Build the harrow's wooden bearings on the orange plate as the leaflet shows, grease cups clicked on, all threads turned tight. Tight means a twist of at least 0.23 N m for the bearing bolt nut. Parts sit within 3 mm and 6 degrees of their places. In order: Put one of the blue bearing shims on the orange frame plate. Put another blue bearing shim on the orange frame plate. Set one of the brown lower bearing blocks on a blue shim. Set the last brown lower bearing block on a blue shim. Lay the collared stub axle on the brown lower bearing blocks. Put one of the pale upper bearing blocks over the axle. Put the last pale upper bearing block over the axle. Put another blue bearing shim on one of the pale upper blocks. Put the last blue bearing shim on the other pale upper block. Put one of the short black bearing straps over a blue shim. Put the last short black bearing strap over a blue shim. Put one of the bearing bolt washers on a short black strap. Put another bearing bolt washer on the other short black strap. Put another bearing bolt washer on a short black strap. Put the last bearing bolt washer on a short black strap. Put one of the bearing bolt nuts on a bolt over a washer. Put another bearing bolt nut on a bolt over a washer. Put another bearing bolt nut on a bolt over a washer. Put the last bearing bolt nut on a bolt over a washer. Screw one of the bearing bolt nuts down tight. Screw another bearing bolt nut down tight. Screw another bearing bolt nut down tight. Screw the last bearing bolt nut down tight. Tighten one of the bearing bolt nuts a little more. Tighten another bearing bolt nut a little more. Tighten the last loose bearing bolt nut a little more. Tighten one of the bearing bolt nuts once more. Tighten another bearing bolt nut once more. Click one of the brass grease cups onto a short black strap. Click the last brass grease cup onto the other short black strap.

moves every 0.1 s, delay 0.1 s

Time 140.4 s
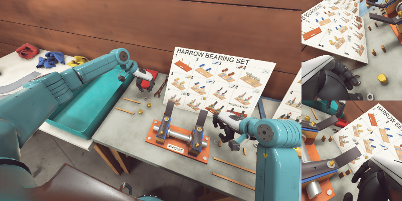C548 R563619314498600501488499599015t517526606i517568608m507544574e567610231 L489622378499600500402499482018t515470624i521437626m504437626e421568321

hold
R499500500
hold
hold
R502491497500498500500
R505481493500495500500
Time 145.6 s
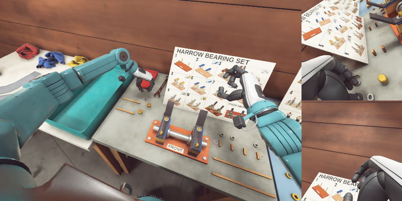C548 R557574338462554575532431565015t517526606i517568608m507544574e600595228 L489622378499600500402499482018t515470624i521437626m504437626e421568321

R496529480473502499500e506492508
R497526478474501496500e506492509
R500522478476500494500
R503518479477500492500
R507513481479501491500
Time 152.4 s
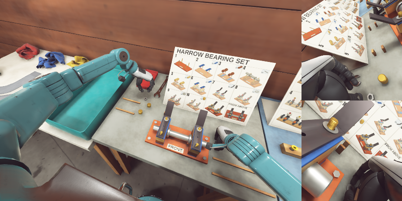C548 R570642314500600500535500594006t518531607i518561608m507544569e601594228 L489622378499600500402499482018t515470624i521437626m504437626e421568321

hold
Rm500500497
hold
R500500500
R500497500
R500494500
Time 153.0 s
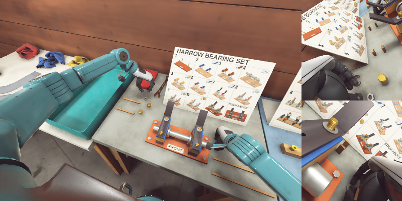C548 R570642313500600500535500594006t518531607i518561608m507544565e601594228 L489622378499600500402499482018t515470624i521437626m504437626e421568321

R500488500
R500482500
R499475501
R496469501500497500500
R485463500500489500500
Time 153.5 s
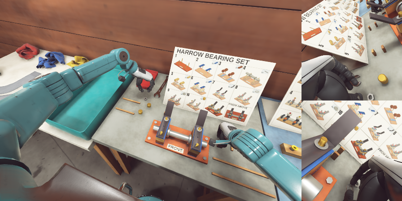C548 R570634313500600500535500594006t518532607i518561608m507544565e602593230 L489622378499600500402499482018t515470624i521437626m504437626e421568321

R474460500500481500500
R467465500500476500500
R464472500500474500500e502488519
R463481500500474501500
R463489501499474501500
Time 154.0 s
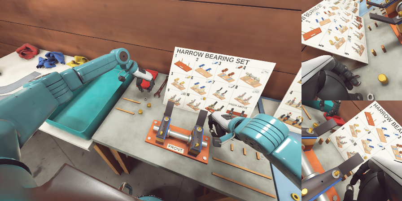C548 R556616313500600501502499600006t518532607i518561608m507544565e605587237 L489622378499600500402499482018t515470624i521437626m504437626e421568321

R463496501499474501500
R463500500500474500500
R463501500500474500500
R463502500500473501500
R463503500500473501500
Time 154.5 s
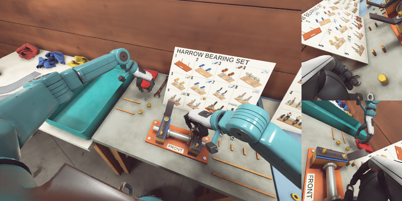C548 R534614313500600500451500587006t518532607i518561608m507544565e601585247 L489622378499600500402499482018t515470624i521437626m504437626e421568321

R463503501500474501500
R463504501500474500500
R464504500500474500500
R467503500500477501500
R471503500500480501500
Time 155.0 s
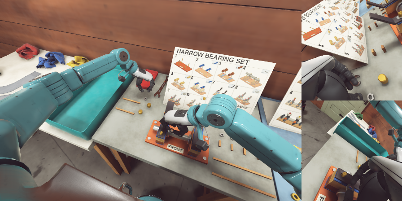C548 R515616313500600499416500554006t518532607i518561608m507544565e592584258 L489622378499600500402499482018t515470624i521437626m504437626e421568321

R478502500500484500500
R485501500500489500500
R493500500
hold
hold
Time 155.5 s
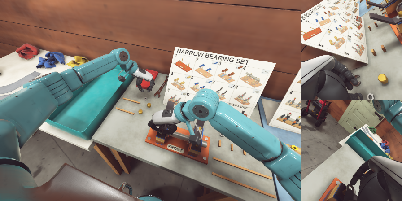C548 R506616313500600499406500535006t518532607i518561608m507544565e585583264 L489622378499600500402499482018t515470624i521437626m504437626e421568321

R500501500
R501502501501499500500
R501504501
R501505500
R501505500
R500505500
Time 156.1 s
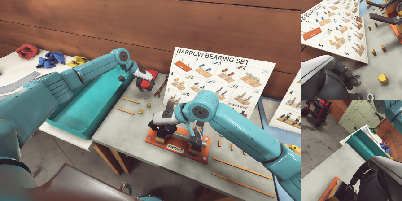C548 R507618314500600500406500535006t518532607i518561608m507544565e585583264 L489622378499600500402499482018t515470624i521437626m504437626e421568321

R500505500
R500505500
R500506500
R500506500
R500505500
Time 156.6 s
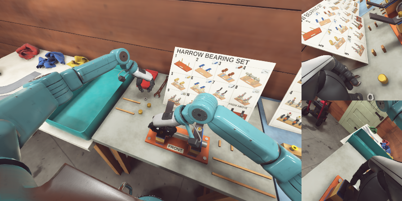C548 R507621314500600500406500535006t518532607i518561608m507544565e584584263 L489622378499600500402499482018t515470624i521437626m504437626e421568321

R500505500t501502499i501495497m500501500
R500506500
R500500500
hold
hold
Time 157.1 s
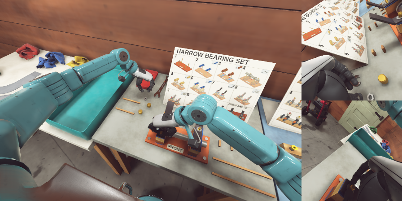C548 R507622314499600501406499535006t518532606i519561607m507545565e584585263 L489622378499600500402499482018t515470624i521437626m504437626e421568321

hold
hold
hold
R500500500t500501499i500497499
R500499500t500501500i500499500
Rt500499500i500501500
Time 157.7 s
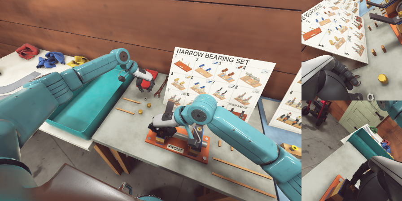C548 R507621314500600500406500535006t519531607i519561608m507545565e584585263 L489622378499600500402499482018t515470624i521437626m504437626e421568321

R501496500t500498500i500502500
R506488499500502500500t500497501i500503500
R514481498500506500500t499495500i499506500m500499504
R533484495500514500500i499506500m500500506
R551492492500522500500m500499507
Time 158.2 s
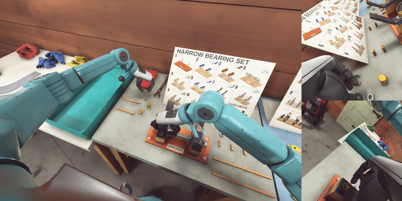C548 R509617313500600500408500538011t518528607i518564608m507544565e587583262 L489622378499600500402499482018t515470624i521437626m504437626e421568321

R560498490499526500500m500500505
R561499490499526500500m500499504
R561500490500526500500
R561501490500526500500
R561505490500525500500
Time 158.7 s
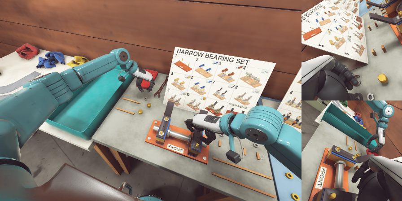C548 R543614308499600500437499578015t518526607i518568608m507543574e607582242 L489622378499600500402499482018t515470624i521437626m504437626e421568321

R560509491499525499500
R559513491499525499500
R558515491500525500500
R559517490500525500500
R559517490500525499500
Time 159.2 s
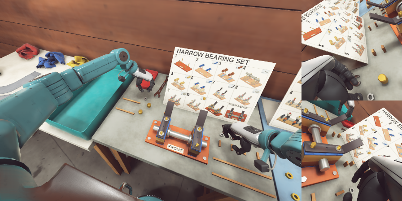C548 R575620303499600500479500598015t518526607i518568608m507543574e618577219 L489622378499600500402499482018t515470624i521437626m504437626e421568321

R559517490500525499500
R557516491500525500500
R553514492500523500500
R546513492500519499500
R535510494500515499500e502494494
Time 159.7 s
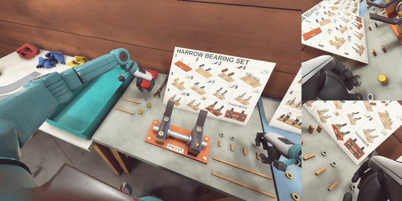C548 R602628299499600500519500598015t518526607i518568608m507543574e621571206 L489622378499600500402499482018t515470624i521437626m504437626e421568321

R524507496500510500500
R512503498500505500500
hold
R500500500
hold
R500501500t500501499
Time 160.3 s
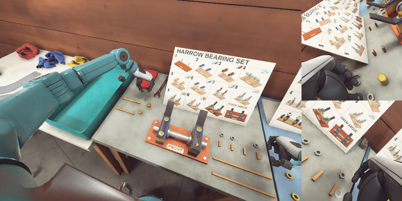C548 R613631297499600500535500594015t518526607i518568608m507543574e621570204 L489622378499600500402499482018t515470624i521437626m504437626e421568321

R499506501499500499500t500503499i500498499m500500499
R498513502t500502500i500498500m500501500
R498519502t500502500i500498500m500500499
R498522501t500503499i500497499m500500497
R499518500t500499500i499500500m500500501
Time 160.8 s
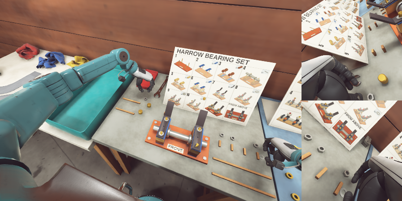C548 R613637297500600499535501594012t518528606i518566607m507543574e620573205 L489622378499600500402499482018t515470624i521437626m504437626e421568321

R500512500t500499500i500501500
R500508500
R500506500
hold
hold
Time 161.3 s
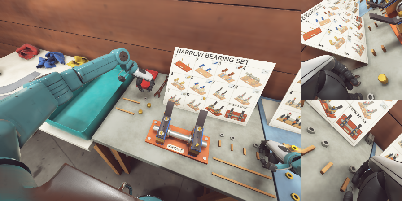C548 R612642298500600499535500594013t518527606i518566607m507543575e618576205 L489622378499600500402499482018t515470624i521437626m504437626e421568321

Ri500500501
hold
Rt500502500i500498501
Rt500505500i500496500
Ri500495500
Ri500495500
Rt500502500i500496501
Rt500498500i500499500m500500499
R500502499t500500499i500498499m500500497
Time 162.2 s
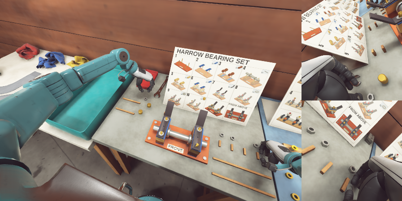C548 R612642298500600500535500594006t518531607i518562608m507543575e618576205 L489622378499600500402499482018t515470624i521437626m504437626e421568321

Rt500501498
Rt500503499i500497499m500500497
Rm500500497
R500501500m500500497
Rm500500497
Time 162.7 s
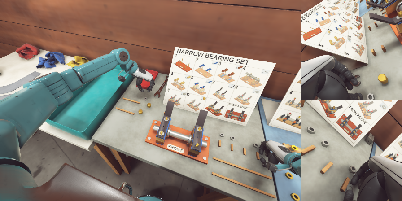C548 R612642298500600500535500594007t518531606i518561607m507544570e618576205 L489622378499600500402499482018t515470624i521437626m504437626e421568321

Rm500500497
Rm500500497
hold
R500500500m500501498
R500497500
R500493500t500503499i501495499
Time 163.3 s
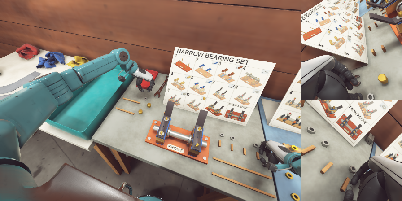C548 R612642298500600500535500594007t518531607i518562607m507544566e618576205 L489622378499600500402499482018t515470624i521437626m504437626e421568321

R500487500i501496499
R500482500t500502499i500497499m500500501
R499475501
R496471501500497500500m500499502
R481473501500488500500
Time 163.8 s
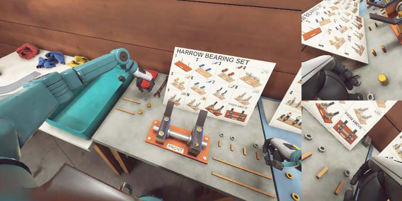C548 R612634297500600500535500594007t518531607i518561608m507545566e620573205 L489622378499600500402499482018t515470624i521437626m504437626e421568321

R467478502500480500500
R460484502500475500500
R458488502500474500500
R458490502500474501500
R458490503500474501500m500500501
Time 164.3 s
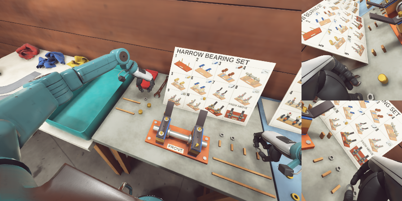C548 R596624298501600500500500600006t518531607i518561608m507544567e622569206 L489622378499600500402499482018t515470624i521437626m504437626e421568321

R458490503500474500500i501497498
R459491503500474500500
R458492502500474501500
R458493502500474501500
R458494502499474500500
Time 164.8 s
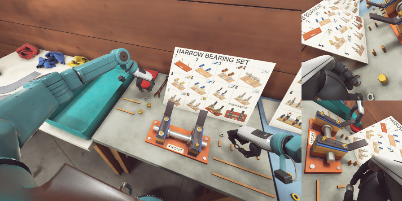C548 R574619300501600500454500589006t518531607i518561608m507544568e620572216 L489622378499600500402499482018t515470624i521437626m504437626e421568321

R458495503499474500500
R458495503500474500500
R460495503500475500500
R463497502500477500500
R468500502500480501500
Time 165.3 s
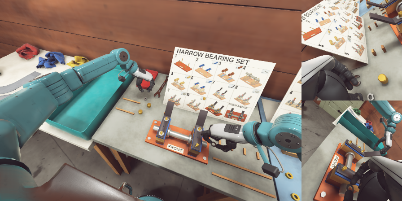C548 R551616301501600500418501557006t518531607i518561608m507544568e614577232 L489622378499600500402499482018t515470624i521437626m504437626e421568321

R475502501500485501500
R483503501500490500500
R491502500500495500500
hold
hold
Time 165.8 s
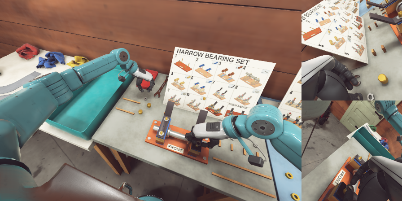C548 R540617301501600500406500535006t518531607i518561608m507544568e608580242 L489622378499600500402499482018t515470624i521437626m504437626e421568321

hold
R500500501
R500502501
R500504501500499500500
R500505500
R500505500
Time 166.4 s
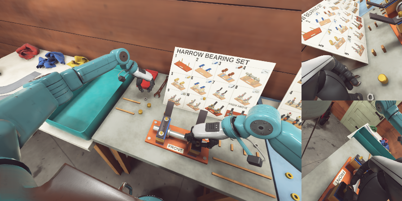C548 R540617301500600501406500535006t518531607i518561608m507544568e608580242 L489622378499600500402499482018t515470624i521437626m504437626e421568321

R501505500
R500505500
R500505500
R500505500
R500505500
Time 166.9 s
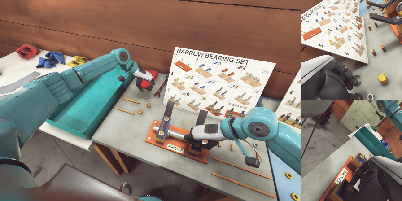C548 R540620301500600500406500535006t518531607i518561608m507544568e608581241 L489622378499600500402499482018t515470624i521437626m504437626e421568321

R500506500
R500505500
R500500500
hold
hold
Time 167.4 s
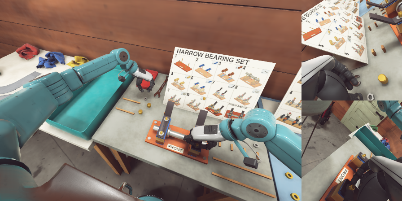C548 R540621302500600501406500535006t518531607i518561608m507544568e608582241 L489622378499600500402499482018t515470624i521437626m504437626e421568321

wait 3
Ri500498499
R500499500t500501500i500499500
R500498500t500499500i500501500
R501496500
R504488500t500498500i500502500
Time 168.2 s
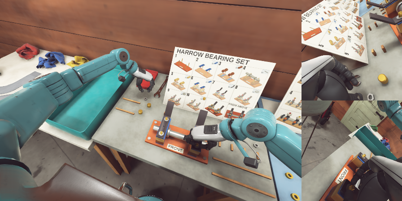C548 R540621302500600500406500535007t518531607i518561608m507544568e608582241 L489622378499600500402499482018t515470624i521437626m504437626e421568321

R511481501t499495500i499506500m500500502
R529487503500498500500m500500504
R546498505499497500500m500500505
R554505506500497500500
R555509506500497500500m499500503
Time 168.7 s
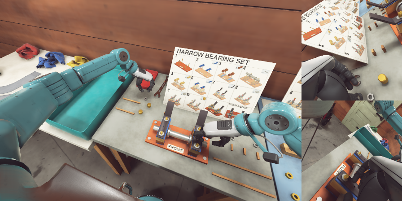C548 R551616303500600500405500533015t517526607i517567608m507543571e612577238 L489622378499600500402499482018t515470624i521437626m504437626e421568321

R555511506500497500500
R554512506500496500500
R554513506500496500500
R554514506499497499500
R553515505499497499500
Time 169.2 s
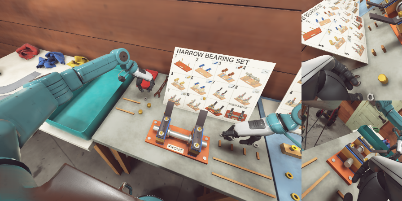C548 R580622306499600500404499526015t517526607i517568608m506543574e616574233 L489622378499600500402499482018t515470624i521437626m504437626e421568321

R552516505500497499500
R548514506500497499500
R542512505500497499500
R531509504
R521507502500499499500
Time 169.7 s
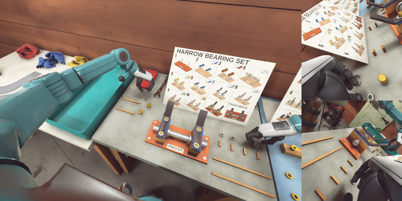C548 R606629309499600500402499521015t517526607i517568608m506543574e614572240 L489622378499600500402499482018t515470624i521437626m504437626e421568321

R511504501
hold
hold
hold
R500506501500501499500t501502500i500498500
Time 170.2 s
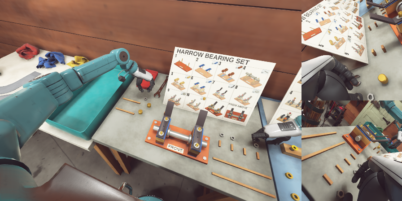C548 R612631309500600500402500520015t517526607i517568608m506543574e613571244 L489622378499600500402499482018t515470624i521437626m504437626e421568321

R500514502500503499500t500503499i500498499m500500499
R499521501500503500500t501502500i500498500m501500500
R499523501500502500500t500502499i500498499m500500499
R499519500t500503499i500497499m500500497
R500513500t500499500i500499500m500500501
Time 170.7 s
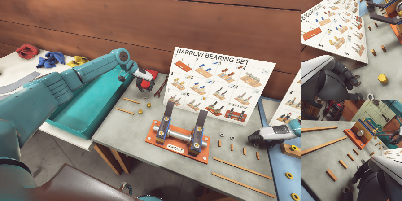C548 R612639310500600500403500524012t517528606i517566607m506543574e611574245 L489622378499600500402499482018t515470624i521437626m504437626e421568321

Rt500499501i500501501
Rt500498501
hold
hold
Rt500505500i500495500
R500501500
